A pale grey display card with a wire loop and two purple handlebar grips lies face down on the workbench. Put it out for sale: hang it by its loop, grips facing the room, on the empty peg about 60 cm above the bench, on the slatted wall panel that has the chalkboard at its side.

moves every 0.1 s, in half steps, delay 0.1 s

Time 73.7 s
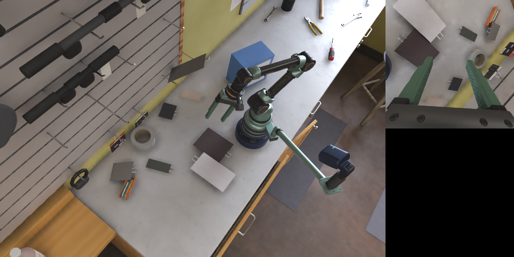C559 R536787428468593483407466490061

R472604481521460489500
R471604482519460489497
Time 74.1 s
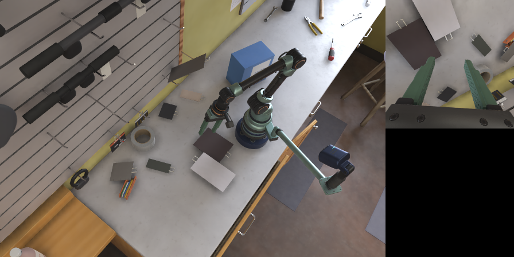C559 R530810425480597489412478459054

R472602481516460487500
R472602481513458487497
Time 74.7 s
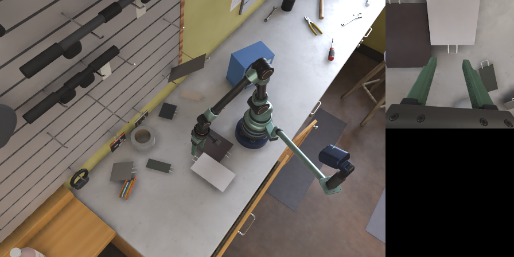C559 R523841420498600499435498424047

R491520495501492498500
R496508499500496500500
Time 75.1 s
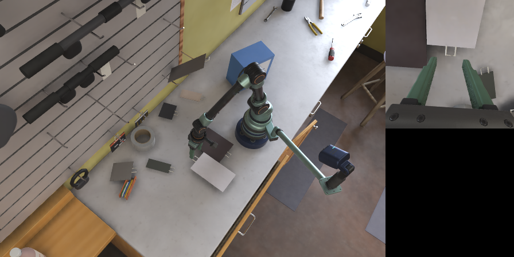C559 R521845419500600500440500420047

R500500500
R501508498
R501518498
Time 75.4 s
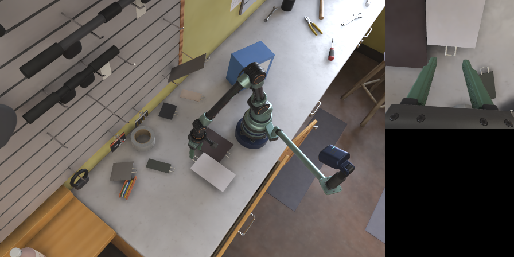C559 R521845419500600500439500420047

R501534498
R500546497500498500500
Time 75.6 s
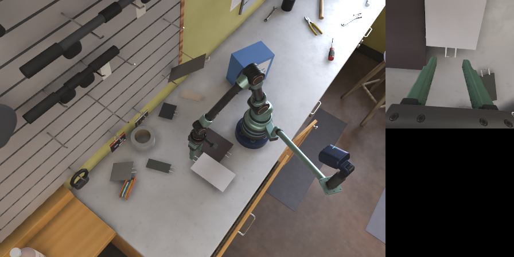C559 R521847419500600500439500420047

R501554496
R501552496
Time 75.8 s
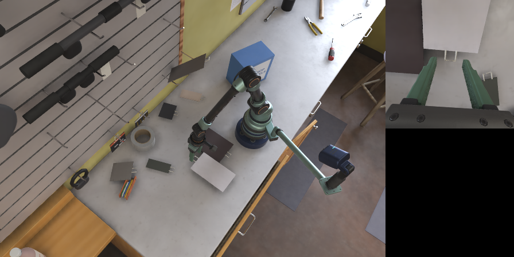C559 R521853418500600500440500420047

R501540498
R500526500499498502500
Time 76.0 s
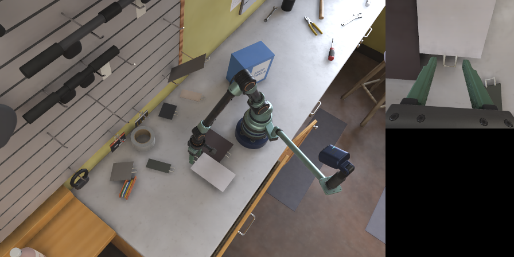C559 R522858418501600500440501420047

R500512500
R500504500500500500500
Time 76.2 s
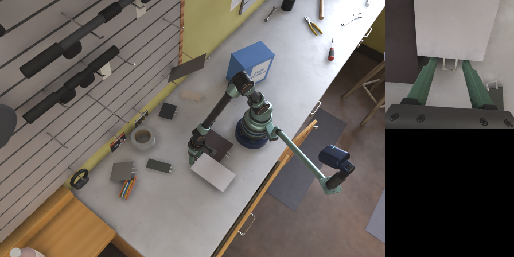C559 R522861418500600500441500419047

hold
hold
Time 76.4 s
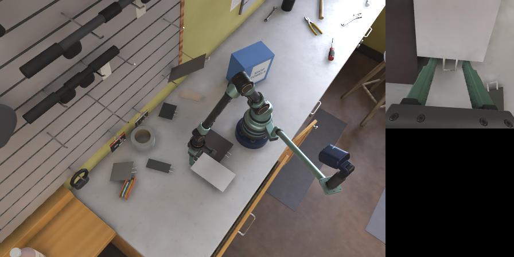C559 R522861418500600500441500420047

R500500500500500500460
R500500500500500500460
R500500500500500500460
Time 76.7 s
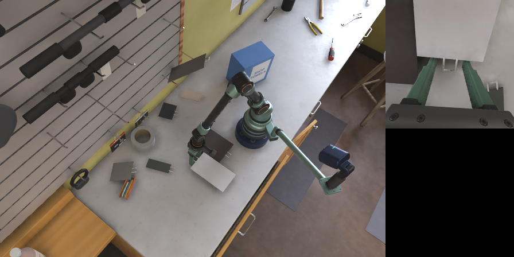C559 R522861418500600500441500420047

R500500500500500500465
hold
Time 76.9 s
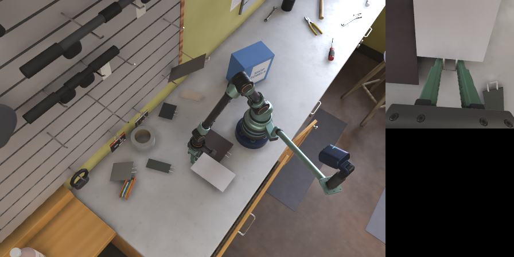C559 R522861418500600500441500420025

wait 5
R497494495500496500500
R490488484500488500500
R474486465500474500500
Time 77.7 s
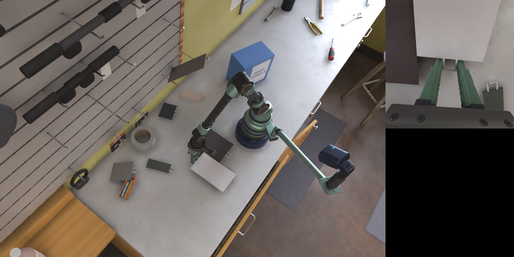C559 R522860418500600500441500419025

R462484445500458500500
R456488427500446500500
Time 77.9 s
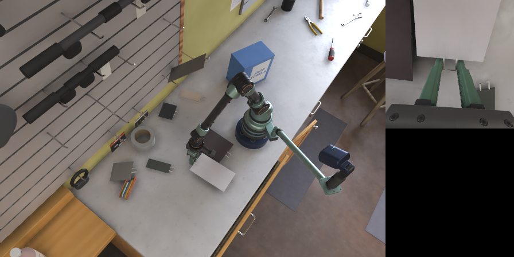C559 R519859414500600500449500414025

R454492416500440500500
R458496408500436500500
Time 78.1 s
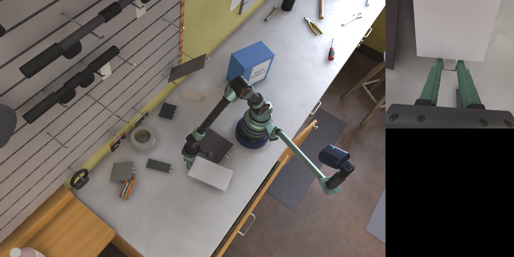C559 R514858407500600500466500406025

R463498405499434502500
R470498402499432502500
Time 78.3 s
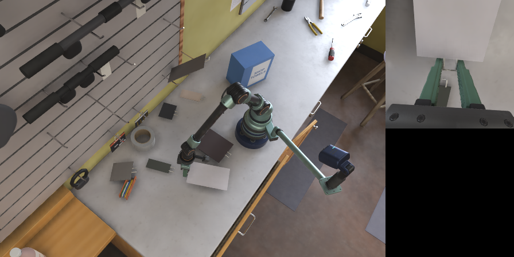C559 R510858397500600500489500401025

R478498401500430500500
R487496400500428500500
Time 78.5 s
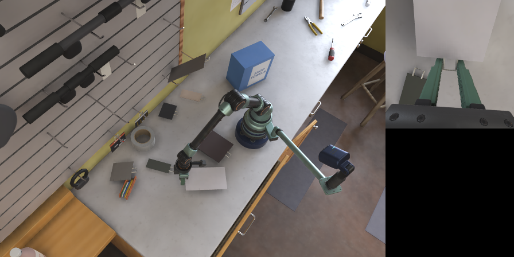C559 R507858387500600500514500401025

R495496399499426502500
R505498400499422502500
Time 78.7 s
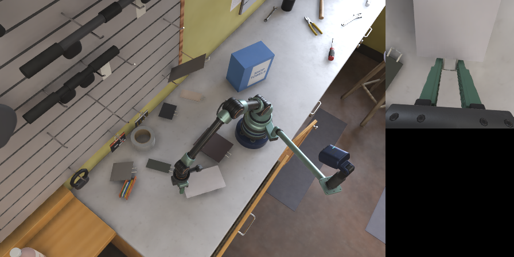C559 R505858376500600500540500408025

R514498404500416500500
R523498409500412500500
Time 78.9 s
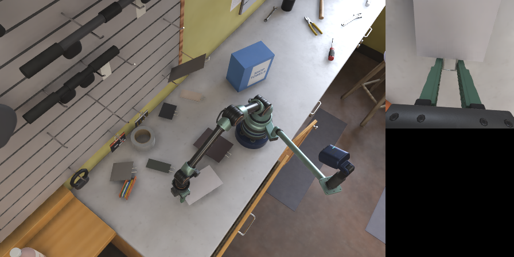C559 R506858366500600500564500423025

R532498418500412500500
R539500431500412500500
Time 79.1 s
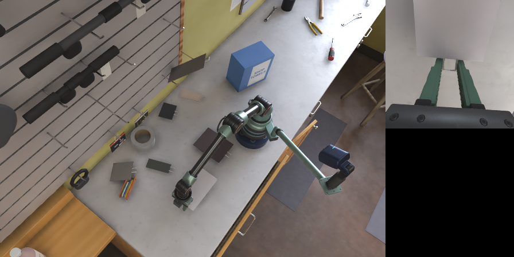C559 R508858356500600500585500448025

R542500444500414500500
R538506458500424500500
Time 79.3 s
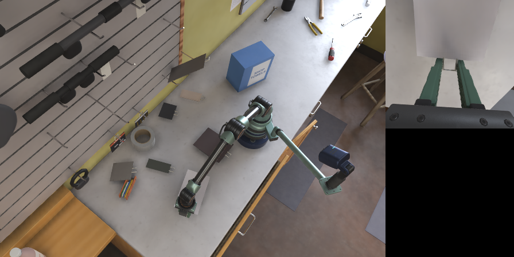C559 R512858348500600500597500478025

R532510472501438498500
R521510483501460498500
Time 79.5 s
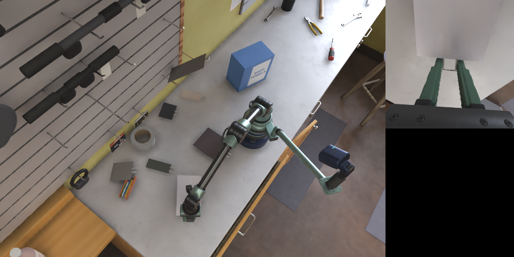C559 R516858344500600499600500507025

R511508493501480498500
R503504500500492500500
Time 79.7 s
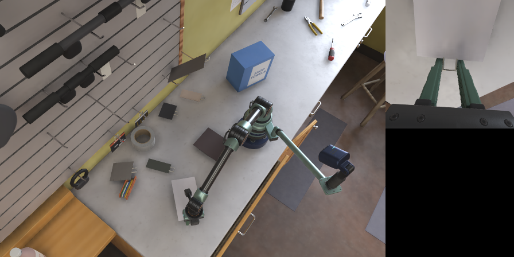C559 R519860342500600500597500523025

R500500500
hold
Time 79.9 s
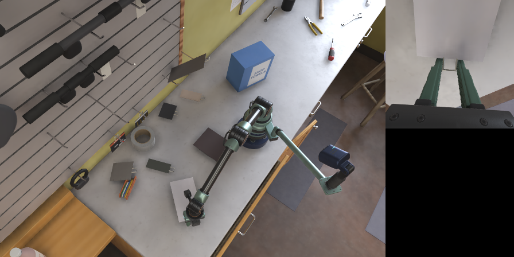C559 R519861341500600500596500527025

R502500501503500500500
hold
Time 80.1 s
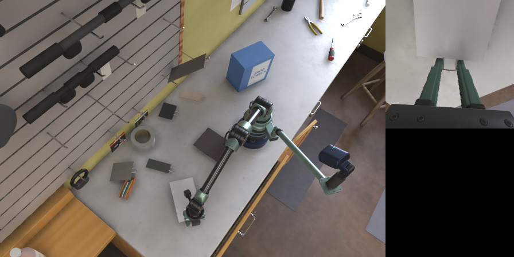C559 R519860341500600499596501527025

hold
R500500500500500500513
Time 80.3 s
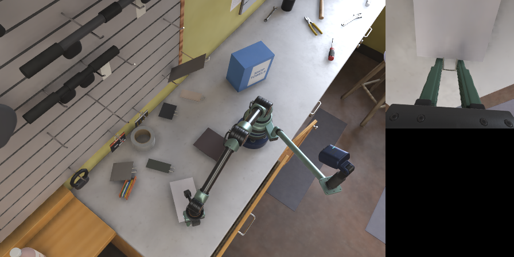C559 R519861341500600500596500527025

hold
hold
hold
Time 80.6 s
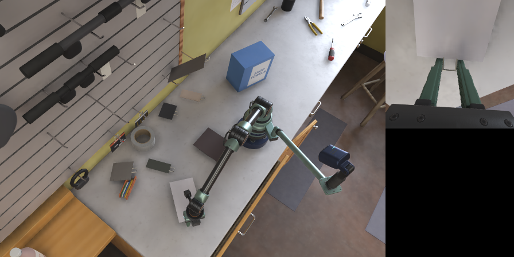C559 R519861341500600499596500527034

R499498502
R499488502496498502500
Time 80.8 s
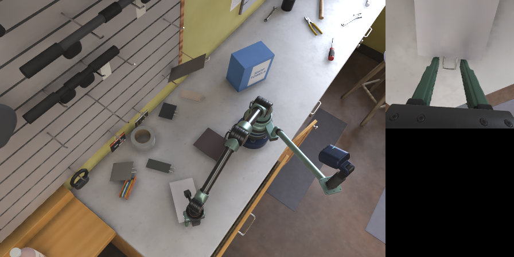C559 R519860341500600500596500527038

R500476500493496505500
R503460502487490510500
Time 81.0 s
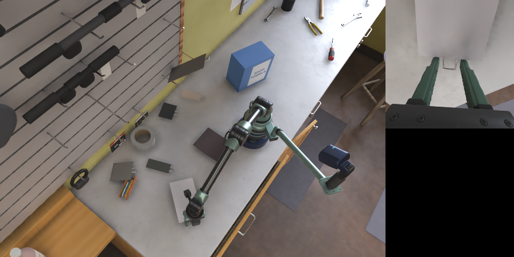C559 R519859341499600499596501528038

R505452507479484517497
R509460515473478522500
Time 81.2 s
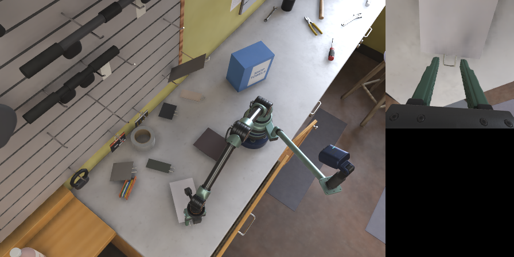C559 R519856342496600494595505530038

R514476521470476525500
R519488525471476528500
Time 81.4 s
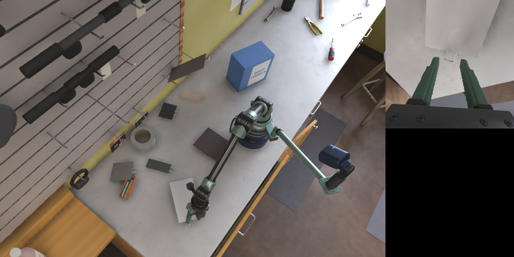C559 R520851343489598483592516537035

R520494526471474531500
R519496528471474533500
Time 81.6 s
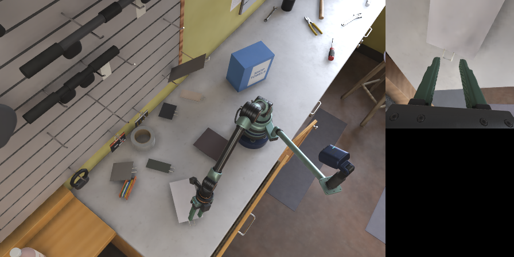C559 R522849345481594471586530542035

R519496528472476536496
R521496529473478537500
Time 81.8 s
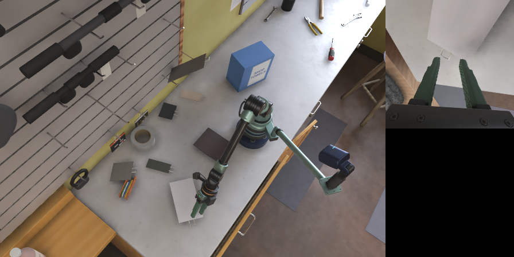C559 R524848348474587459577545546035

R521494529475478539500
R519494528475480539500
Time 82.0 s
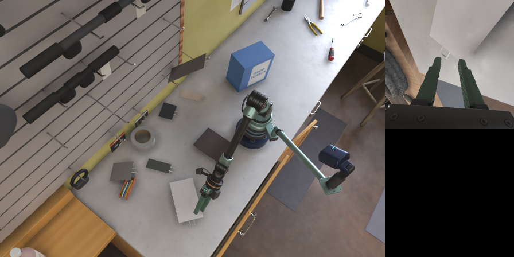C559 R526848351467578448566559546031

R519494528475482541497
R517502526473484540500
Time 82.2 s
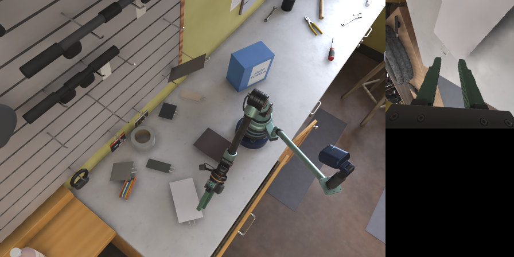C559 R528847354460568438553572545031

R515510522475488539500
R514520518473492535500
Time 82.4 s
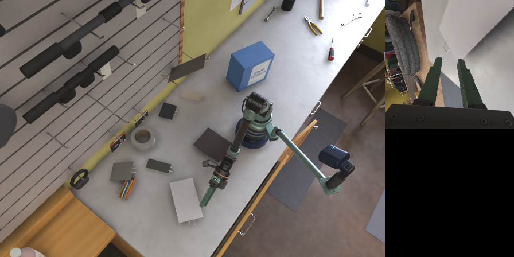C559 R530847357455555430539583540028

R512528514474494530500
R507524511479496524500
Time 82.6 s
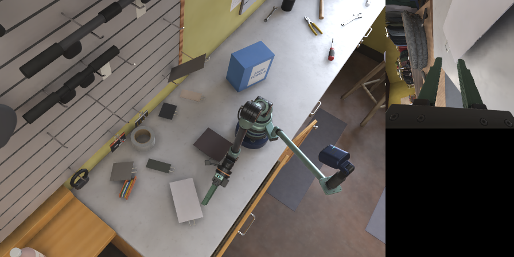C559 R532849360451543424527590534028

R505516507486498514500
R500506503492500507500
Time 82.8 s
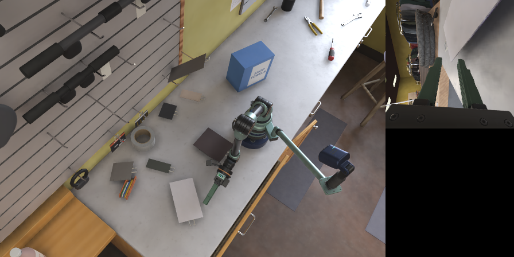C559 R533852361449532420518595526028

R500502500
hold
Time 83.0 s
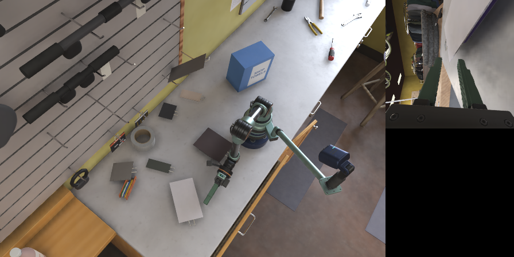C559 R533853362448528419515596523028

hold
R497500495
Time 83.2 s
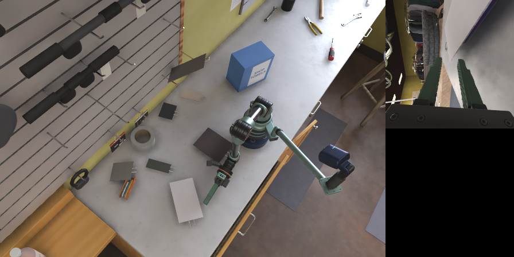C559 R533853362448528419515596523028

R490504487
R484508475
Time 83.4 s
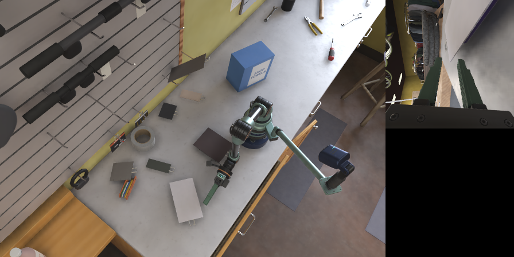C559 R532853361448528419515596523028

R479510468
R476512463
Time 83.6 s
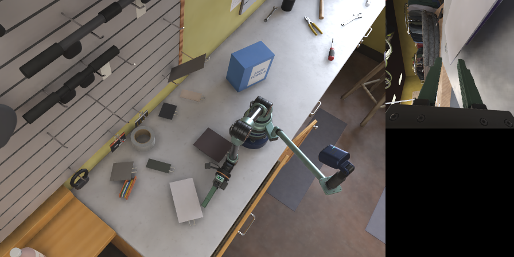C559 R531854358448527419515596523028

R476512463
R482510471
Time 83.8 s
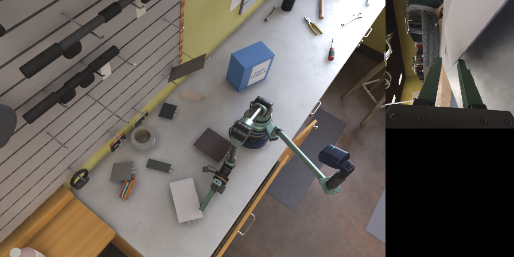C559 R528856354448527419515596523028

R489506481500500500472
R495498493
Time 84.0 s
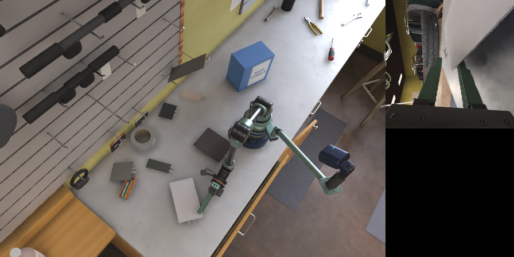C559 R526857351448527419515596523028

R498492499
R500486500
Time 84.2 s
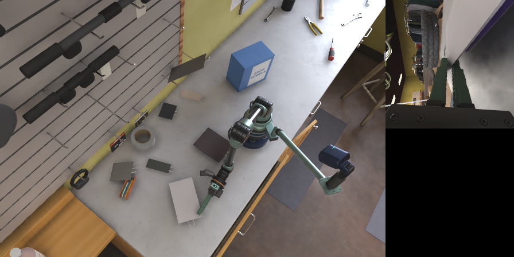C559 R526856350448527419515596523001

R500484500
R500488500
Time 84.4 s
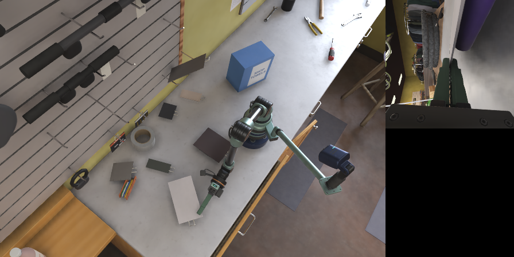C559 R526855350448528419515596523001

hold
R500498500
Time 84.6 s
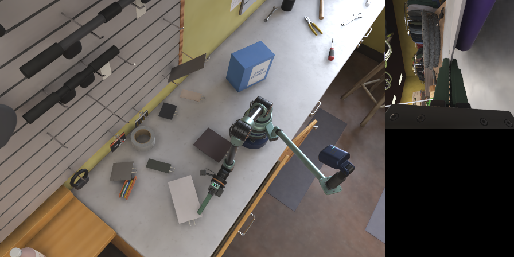C559 R526854350448528419515596523001

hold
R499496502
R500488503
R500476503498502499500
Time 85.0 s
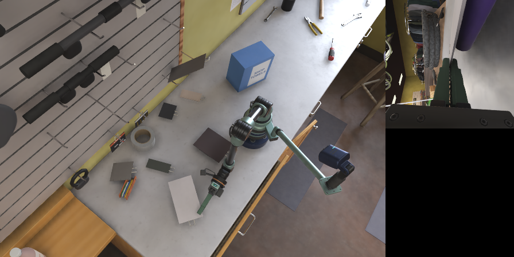C559 R526854350449527419515596523001

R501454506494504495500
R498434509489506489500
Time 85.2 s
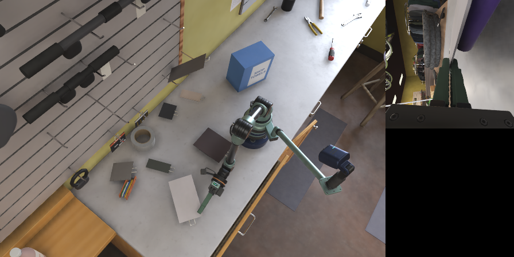C559 R526852351448527419516596522005

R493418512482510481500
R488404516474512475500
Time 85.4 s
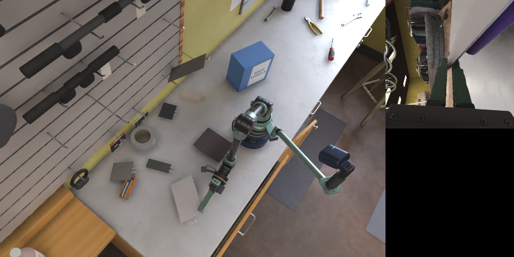C559 R526845352448526419520596518008

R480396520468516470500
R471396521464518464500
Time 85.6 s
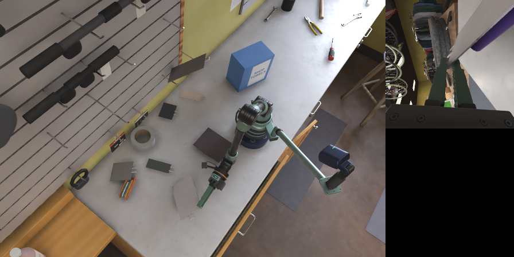C559 R525835353446524419530595509011

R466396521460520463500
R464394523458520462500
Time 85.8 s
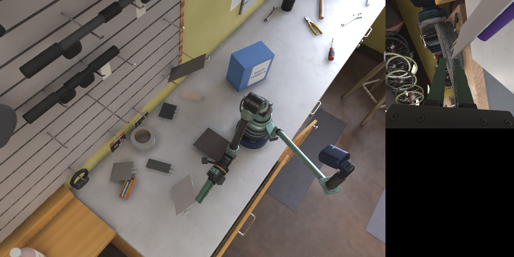C559 R522824355444521420542591495012

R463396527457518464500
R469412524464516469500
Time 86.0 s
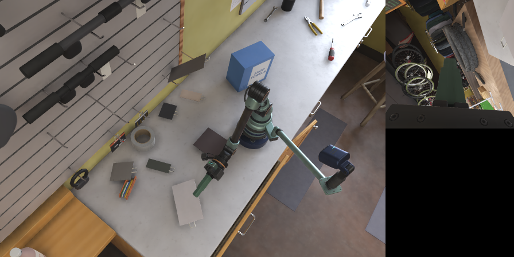C559 R518813357441517421553582478000

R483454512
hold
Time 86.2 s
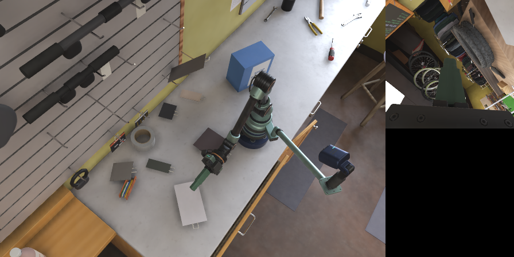C559 R515803360438514423561571464000

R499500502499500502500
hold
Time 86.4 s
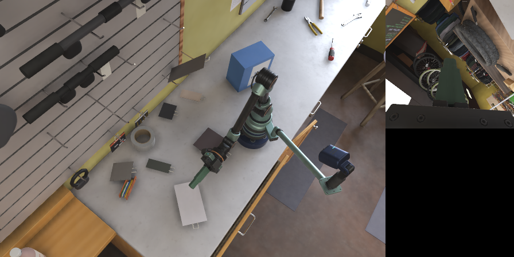C559 R514801360437514423562569462000

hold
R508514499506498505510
